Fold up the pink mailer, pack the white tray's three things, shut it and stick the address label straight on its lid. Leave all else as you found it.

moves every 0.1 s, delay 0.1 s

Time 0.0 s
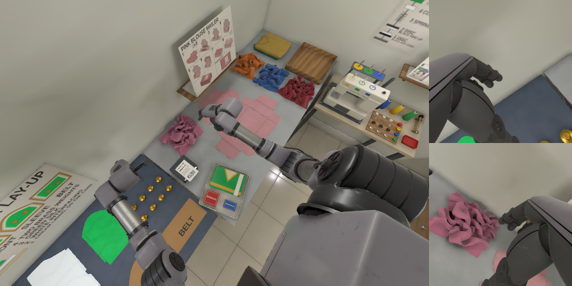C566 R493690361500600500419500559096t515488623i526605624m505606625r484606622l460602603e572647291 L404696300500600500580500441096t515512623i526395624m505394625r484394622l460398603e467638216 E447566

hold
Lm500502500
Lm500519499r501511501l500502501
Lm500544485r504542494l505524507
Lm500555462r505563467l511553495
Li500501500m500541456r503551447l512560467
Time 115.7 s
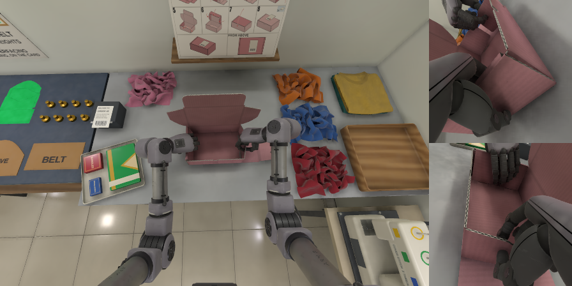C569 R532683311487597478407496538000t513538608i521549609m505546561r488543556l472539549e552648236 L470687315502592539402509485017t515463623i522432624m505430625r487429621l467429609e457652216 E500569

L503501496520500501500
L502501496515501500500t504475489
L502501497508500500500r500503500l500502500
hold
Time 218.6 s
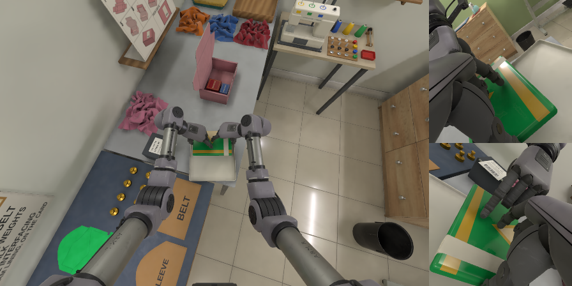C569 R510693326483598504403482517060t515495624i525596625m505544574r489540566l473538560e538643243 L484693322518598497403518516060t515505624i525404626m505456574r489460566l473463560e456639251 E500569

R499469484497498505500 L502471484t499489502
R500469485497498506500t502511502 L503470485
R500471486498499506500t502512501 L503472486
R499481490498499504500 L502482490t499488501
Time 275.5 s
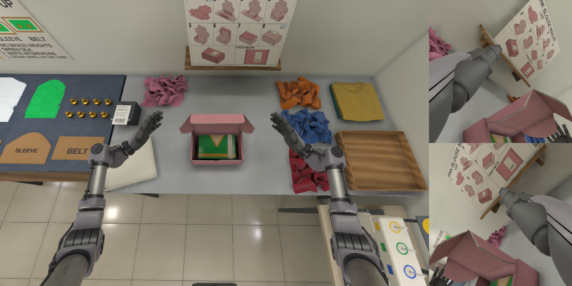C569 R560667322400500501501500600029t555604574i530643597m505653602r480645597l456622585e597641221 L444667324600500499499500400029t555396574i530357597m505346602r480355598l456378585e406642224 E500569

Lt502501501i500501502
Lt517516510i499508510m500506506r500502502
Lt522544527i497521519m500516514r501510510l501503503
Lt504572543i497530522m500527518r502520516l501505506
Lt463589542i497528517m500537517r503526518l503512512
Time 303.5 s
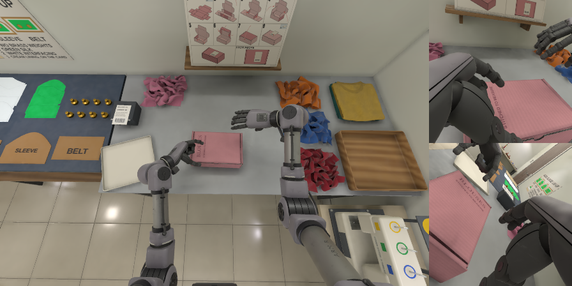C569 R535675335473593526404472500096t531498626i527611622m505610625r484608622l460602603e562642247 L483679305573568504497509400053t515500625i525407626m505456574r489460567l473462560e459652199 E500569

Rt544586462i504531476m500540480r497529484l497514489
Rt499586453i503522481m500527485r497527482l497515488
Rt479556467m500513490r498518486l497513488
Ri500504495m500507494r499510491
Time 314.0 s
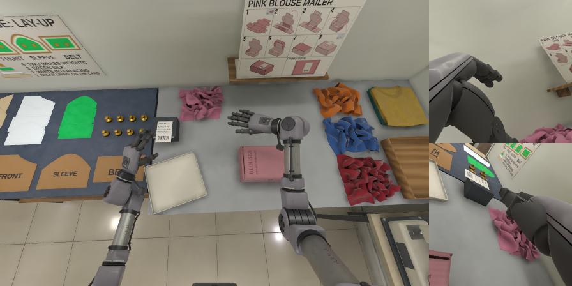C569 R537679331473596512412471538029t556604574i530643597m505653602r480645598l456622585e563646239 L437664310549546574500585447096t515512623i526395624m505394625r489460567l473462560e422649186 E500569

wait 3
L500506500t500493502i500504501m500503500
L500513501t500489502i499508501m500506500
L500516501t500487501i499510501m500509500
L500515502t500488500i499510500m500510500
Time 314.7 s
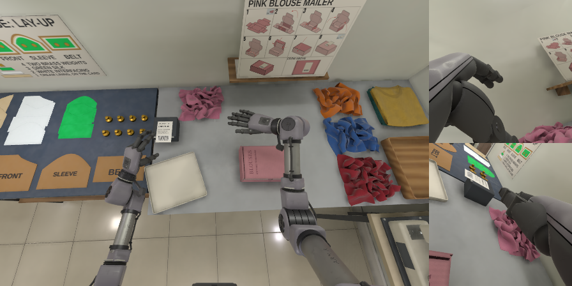C569 R537679331473596512412471538029t556604574i530643597m505653602r480645598l456622585e563646239 L437668311549546574500585447089t515504625i525401626m505398625r489460567l473462560e424649188 E500569

L499515501t500491500i499510500m500511500
L499515501t500491500i499510500m500511500
L500515501t500490500i499510500m500511500
L500515502t500489500i499510500m500511500
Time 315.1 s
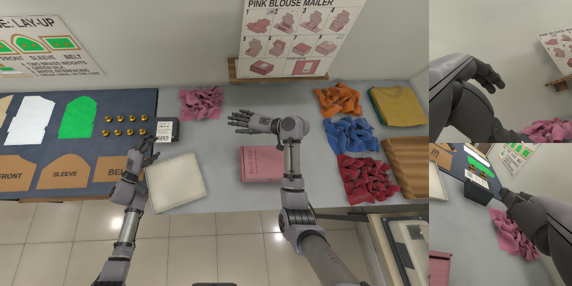C569 R537679331473596512412471538029t556604574i530643597m505653602r480645598l456622585e563646239 L437674311549546574500585447063t515491625i524414626m505411625r489460567l473462560e425650190 E500569

L500515502t500490500i499510500m500511500
L500515501t500491500i499511500m500511500
L499516501t500498500i499506500m500507500
L499515501t500497500i500505500m500505500
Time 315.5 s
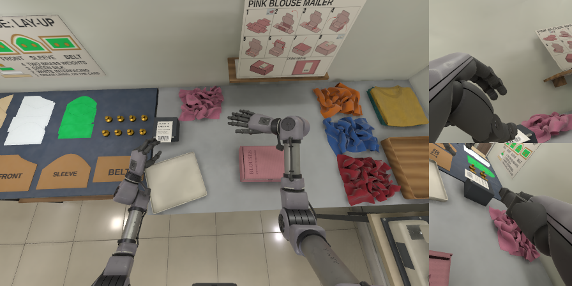C569 R537679331473596512412471538029t556604574i530643597m505653602r480645598l456622585e563646239 L437681312549546574500585447038t515480625i523427626m505425625r489460567l473462560e427651193 E500569

L500515501t500498499i500503499m500501499r500500499l500500499
L500516501500500500500t501489498i499507499m500505499r500499498l500500498
L500515501t500498500i500500499m500502500r500499500l500500499
L500515502t500496500i500501500m500502500r500499500
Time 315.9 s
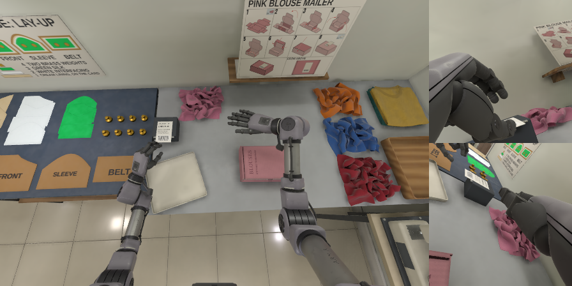C569 R537679331473596512412471538029t556604574i530643597m505653602r480645598l456622585e563646239 L437687312549546574501585447027t515474624i522433625m505430625r489460565l473462559e429652197 E500569

L500516501t499503501i500497501m500500501r500500501l500500501
L499514501t500502500
L499509501
hold
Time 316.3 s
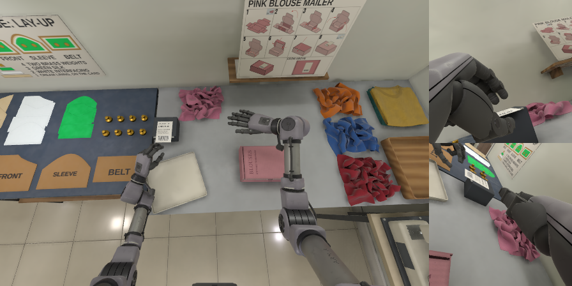C569 R537679331473596512412471538029t556604574i530643597m505653602r480645598l456622585e563646239 L437693313549546574501585447030t515475624i522430626m505430626r489460566l473462559e430652201 E500569

hold
hold
L500501509t500499500i500501499
L500501518
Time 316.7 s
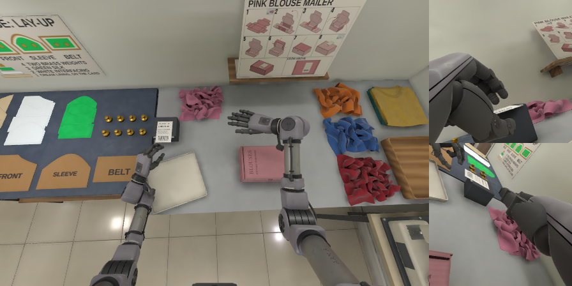C569 R537679331473596512412471538029t556604574i530643597m505653602r480645598l456622585e563646239 L437694314549546574500585447030t515476624i522431626m505430626r489460566l473462559e430652203 E500569

L500500523m500501500
L500501522i500501500m500502499
L500502517t500496500i500503500m500505499
L500501513m500504500
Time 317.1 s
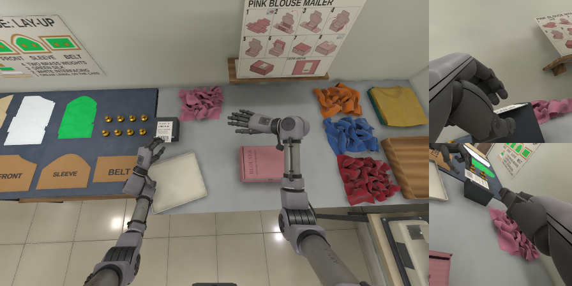C569 R537679331473596512412471538029t556604574i530643597m505653602r480645598l456622585e563646239 L437694323549546574501585447027t515475624i522432625m505433625r489460566l473462559e431652212 E500569

L500500510i500501500m500501500
L500500509t501488497i500505499m500505498r500500498l500500498
L500500506t500499500i500501500m500501500r500501500l500500501
Lt500495499i500502500m500503500r500500499l500500499
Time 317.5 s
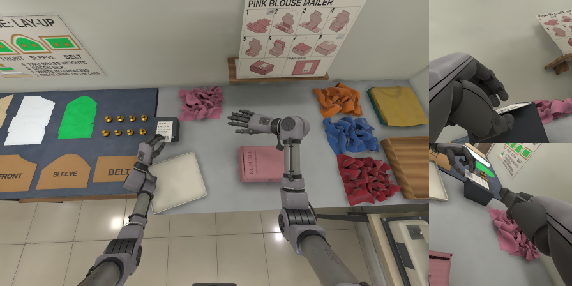C569 R537679331473596512412471538029t556604574i530643597m505653602r480645598l456622585e563646239 L437694327549546574501585447014t516466623i522436624m505437624r489460565l473462559e431652216 E500569

Lt499505502i500498501m500498502r500500501l500500501
Lt500498500i500501500m500501500
Lt501489497i499506499m500506498r500500498l500500498
Lt500499500i500502500m500503500r500500501l500500501
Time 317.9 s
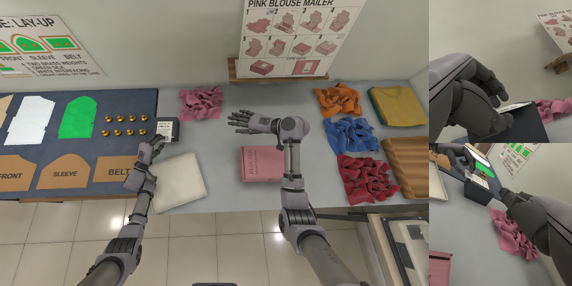C569 R537679331473596512412471538029t556604574i530643597m505653602r480645598l456622585e563646239 L437694327549546574501585447012t516465623i522437625m505438625r489460565l473462559e431652217 E500569

Lt499499501i500503501m500504501r500500501l500500501
Li500502501m500502501
Lt500499501i500504500m500505500
Lt500496500i499506500m500505500
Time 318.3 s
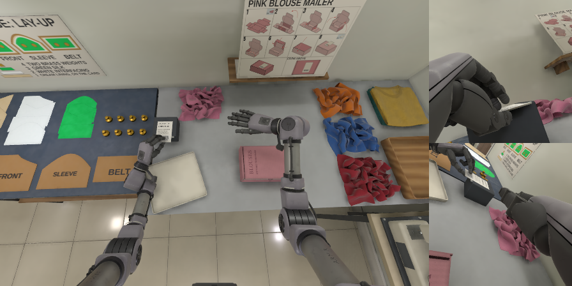C569 R537679331473596512412471538029t556604574i530643597m505653602r480645598l456622585e563646239 L437694327549546574501585447007t515464624i521441625m505443625r489460566l473462560e431652216 E500569

Lt500496500i499506500m500505500
L500501500t501500500i499506500m500500499
Lt501494498i500503499m500504498r500500499l500500499
Lt502482493i499507496m500510495r500500497l500500498
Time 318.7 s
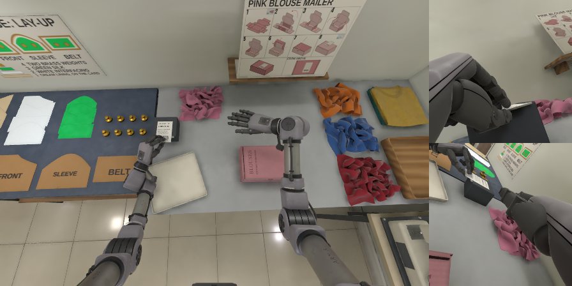C569 R537679331473596512412471538029t556604574i530643597m505653602r480645598l456622585e563646239 L437694326549546574500585447003t515463624i521448626m505443626r489460566l473462560e431652217 E500569

Lt503472488i499512494m500515493l500500497
Lt503472486i499513493m500517491r500500497
Lt503475488r500500497l500500498
Li499514493l500500498
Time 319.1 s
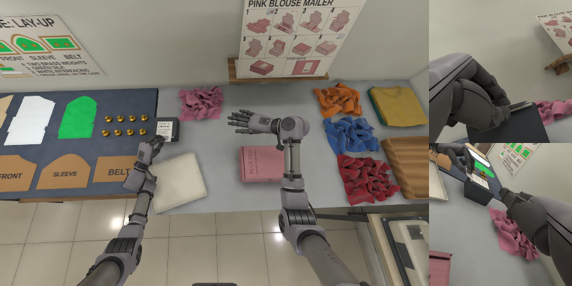C569 R537679331473596512412471538029t556604574i530643597m505653602r480645598l456622585e563646239 L437694327549545574501585448000t515457623i521448624m505444625r489460562l473462557e431652216 E500569

Lm500517491r500500497l500500498
Li499514494r500500497l500500498
Ll500500498
Lr500499497l500499498
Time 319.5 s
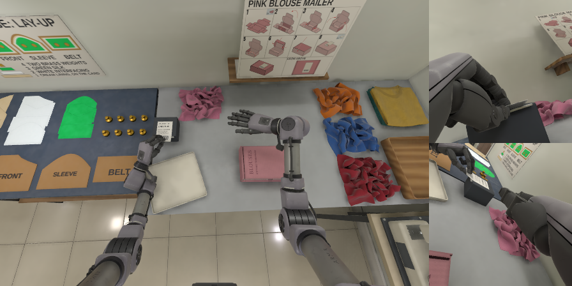C569 R537679331473596512412471538029t556604574i530643597m505653602r480645598l456622585e563646239 L437694327549545574501585448000t515457623i521448624m505444625r489460559l473462554e431652217 E500569

hold
hold
L500501499r500499499l500499498
L500500500
L500499500
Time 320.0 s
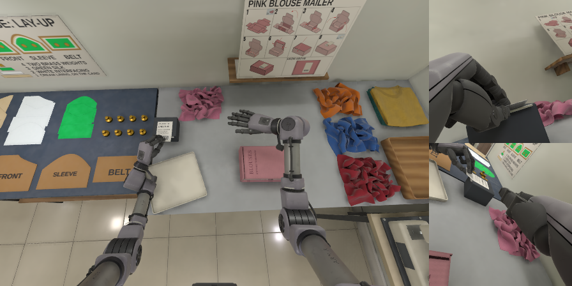C569 R537679331473596512412471538029t556604574i530643597m505653602r480645598l456622585e563646239 L437693327549545574501585448000t515457623i521448624m505445625r488458556l472461551e431652216 E500569

L500497499
L500495499
L500493498
L500492498
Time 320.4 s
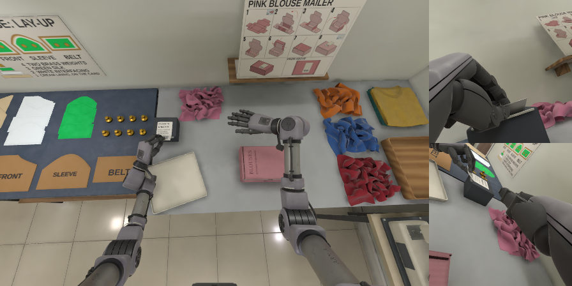C569 R537679331473596512412471538029t556604574i530643597m505653602r480645598l456622585e563646239 L437691327549546574500585447000t515457623i521448625m505447625r488458556l472461551e430652214 E500569

L500490498
L500487499t502484493i499512494m500508495r500499499l500499499
L500485499t502486494i499511495m500508496
L500484498l500499500
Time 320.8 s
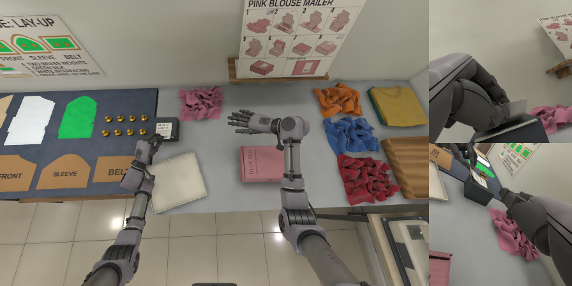C569 R537679331473596512412471538029t556604574i530643597m505653602r480645598l456622585e563646239 L437686326549546574500585447000t515457623i521447625m505448624r488457555l472460550e429652210 E500569

L500484498
L499484499
L499483498
L500476494
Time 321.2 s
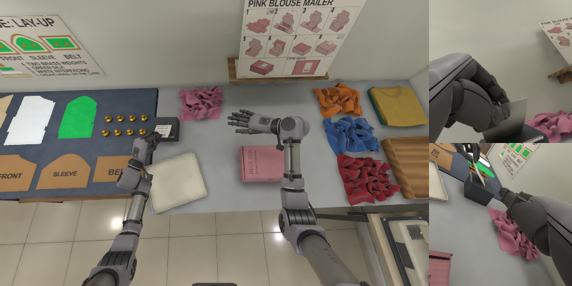C569 R537679331473596512412471538029t556604574i530643597m505653602r480645598l456622585e563646239 L436679326549546574500585447000t515457623i521447625m505448625r488457555l472460551e428652206 E500569

L502470490
L505469490
L510473493
L522481502501503499500
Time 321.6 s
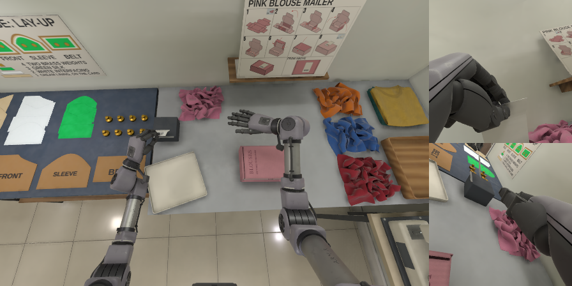C569 R537679331473596512412471538029t556604574i530643597m505653602r480645598l456622585e563646239 L439667322549546574500585447000t515457623i521447625m505448625r488457555l472460551e426651198 E500569

L535489510501506499500
L544496517501507500500
L549499519500507500500t502483492i499513494m500509494
L550500519499507500500t502480491i499514493m500510494
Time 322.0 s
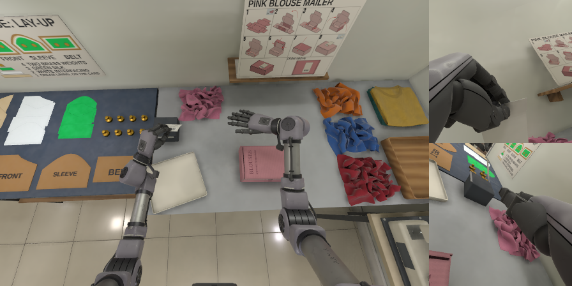C569 R537679331473596512412471538029t556604574i530643597m505653602r480645598l456622585e563646239 L456664328555546570496585447000t515457623i521447625m505448624r488457555l472460551e436653206 E500569

L551500519500507500500t503477489i499516492m500512493
L551500520500508500500
L551501520500508500500
L550501520500507500500
